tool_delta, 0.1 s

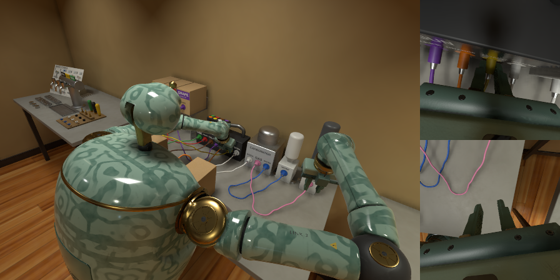R 376 494 531, 8 97 25, 95 0 -31, 28. L 136 670 1014, 30 86 40, 80 1 -60, 17. Base. Camera 732, 2 51 86, 100 -4 0

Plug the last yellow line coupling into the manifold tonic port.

R502501502500500500500 L499499499500503500484 B501500500
